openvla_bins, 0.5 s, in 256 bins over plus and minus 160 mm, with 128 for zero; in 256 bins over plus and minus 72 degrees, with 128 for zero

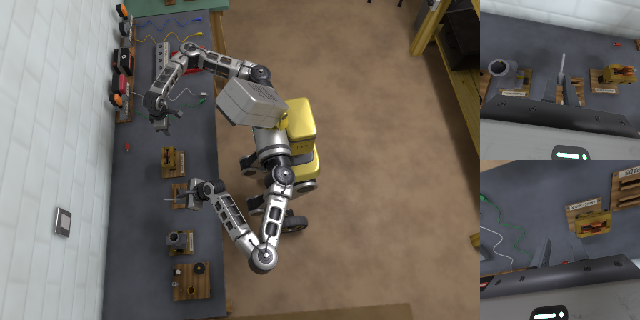R -303 -132 1521, 8 40 91, 7 91 -41, 36. L -232 152 1405, -68 25 68, 5 -92 39, 13. Base. Camera 1505, -9 -39 -92

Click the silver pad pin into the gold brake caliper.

131 52 149 128 128 128 84 124 61 183 127 125 124 1 128 128 128
